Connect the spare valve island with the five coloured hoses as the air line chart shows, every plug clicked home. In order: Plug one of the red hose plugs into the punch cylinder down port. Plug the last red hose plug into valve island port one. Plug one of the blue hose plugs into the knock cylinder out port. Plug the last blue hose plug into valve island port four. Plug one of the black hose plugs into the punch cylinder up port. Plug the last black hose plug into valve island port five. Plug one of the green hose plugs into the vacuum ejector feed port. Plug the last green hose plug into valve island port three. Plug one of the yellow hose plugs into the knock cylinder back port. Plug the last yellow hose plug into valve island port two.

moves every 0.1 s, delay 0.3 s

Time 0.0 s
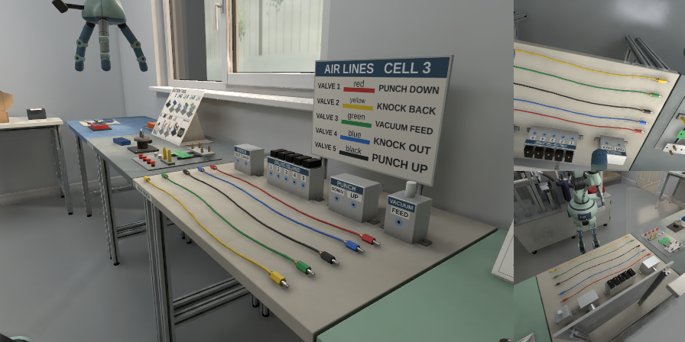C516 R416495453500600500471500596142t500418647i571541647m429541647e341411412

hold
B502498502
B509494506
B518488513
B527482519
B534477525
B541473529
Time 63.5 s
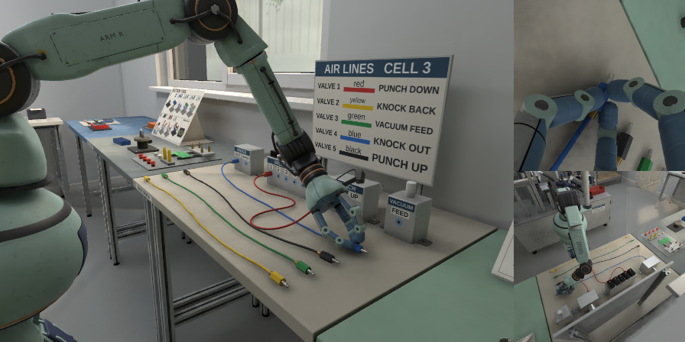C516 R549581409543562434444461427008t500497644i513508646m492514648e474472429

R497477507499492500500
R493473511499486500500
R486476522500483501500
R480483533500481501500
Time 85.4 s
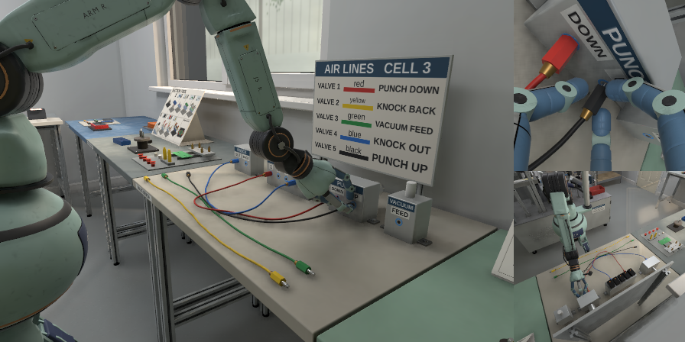C516 R553574444573562529563454438021t500480646i513507646m482512647e471456417

R497501495503495502500m501495500
R494502491506492503500m502497501
R493503489507490504500m504498502
R494503491506491504500m503502502
R496502494504494502500m501503500
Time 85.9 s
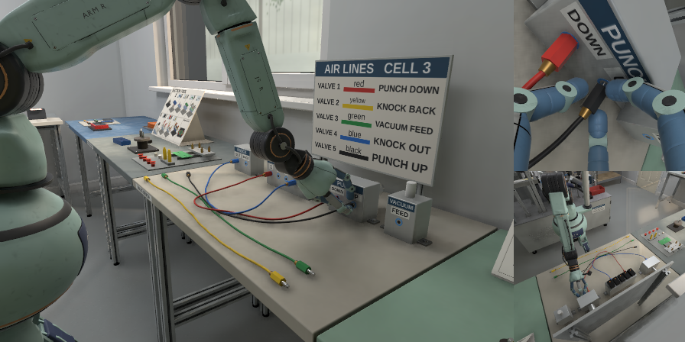C516 R553574443572562532566456439021t500481646i513507646m481509646e472455416

Rm499503499
hold
hold
Rt500508500m509495500
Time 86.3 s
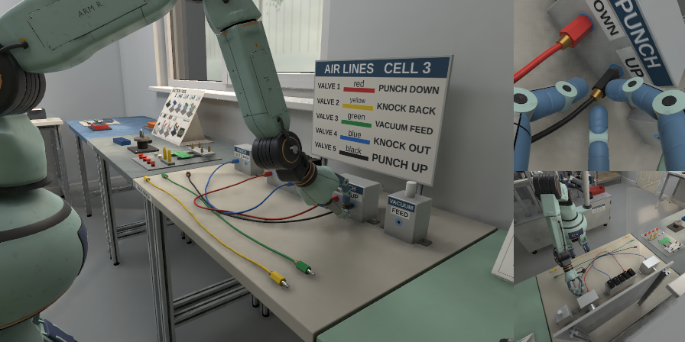C516 R550575440564562546574464444019t500481646i513507646m484509648e474456409

Rt500511500
Rt500510500m510494500
hold
Rt500505499m505496499
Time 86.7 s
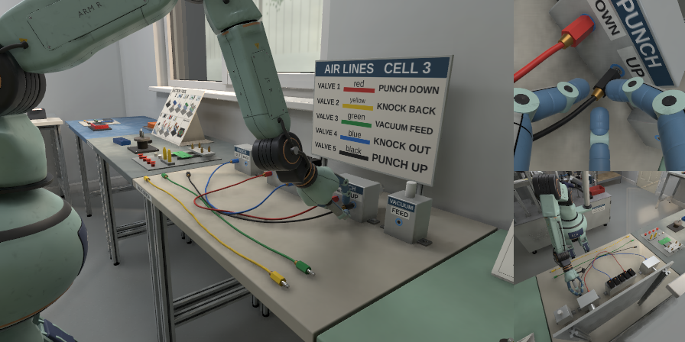C516 R550575440564561546575464444016t500484647i513507646m485509647e474456408

Rt500507498m508494497
Rt500510497m510493495
Rt500511496m512491493
Rt500512495m513489492
Rt500512494m514487490
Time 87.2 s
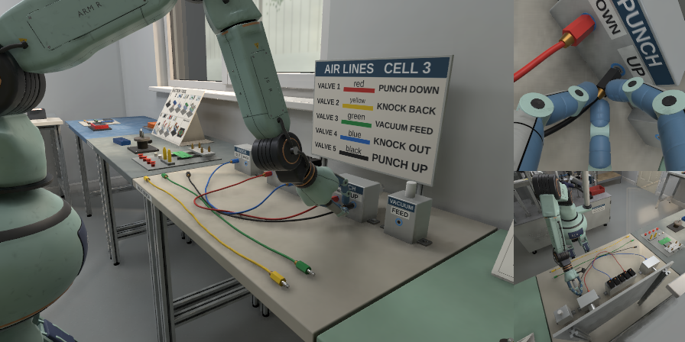C516 R549575440564562546575464444008t500490648i513507646m491506648e474456408

hold
hold
R503499501
R505498501
R507498503
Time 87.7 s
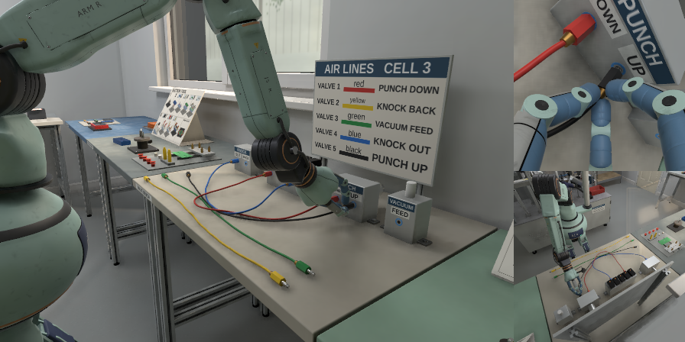C516 R549575439564562546575464444006t500492648i513507646m492506648e474456408

R508499505t500500498m501497498
R509500506m503495497
R510500507t500502496m505493495
R508501506t500506496m509492494
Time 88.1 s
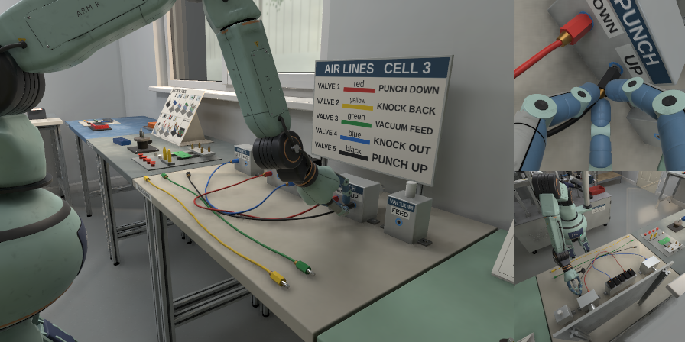C516 R550574439564562546575465444007t500492648i513507646m492506648e474456408

R508500506t500509495m511492493
R509500507t500513496m514492493
R510500507
R510500507
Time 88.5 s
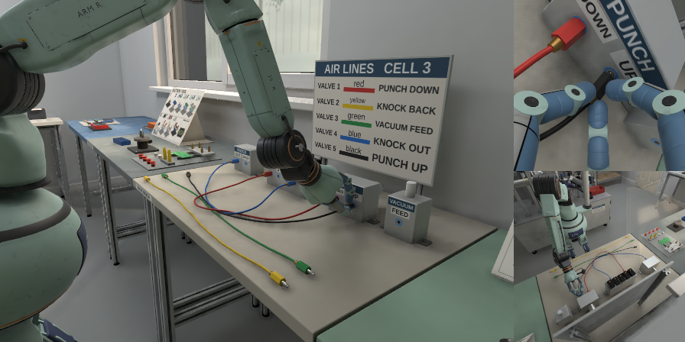C516 R552574440564562546575465444010t500488646i513507646m490504647e474456409

Rt500504500m504499500
Rt500506499m506497498
Rt500508498m508496497
Rt500511497m511495496
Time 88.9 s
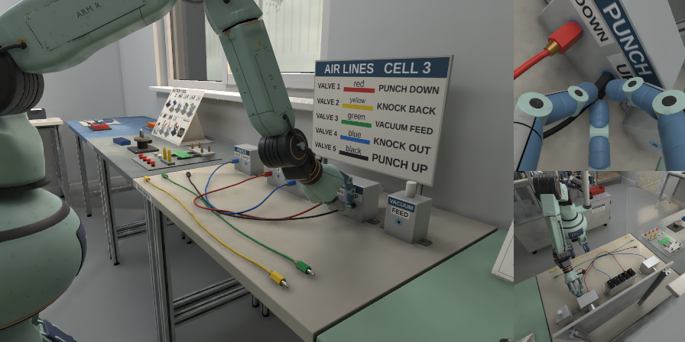C516 R552574441563562546575465444008t500490647i513507646m491505647e474457409

R505502503t500513494m514493494
R502502501t500514493m516491492
R499502499
R497502497
R497502497
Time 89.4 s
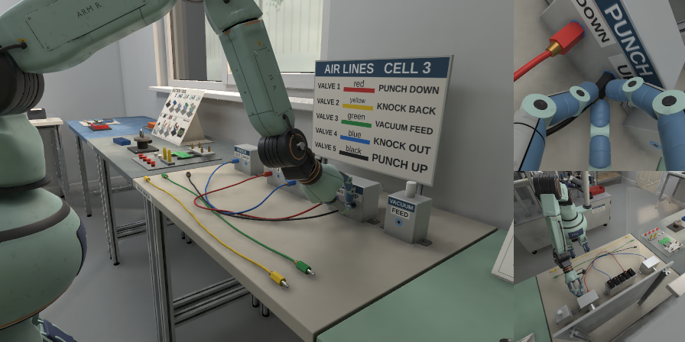C516 R552574441563562546575465444008t500491648i513507646m491507648e474457409

hold
R499501498
hold
Rt500491500i499500500m494499498
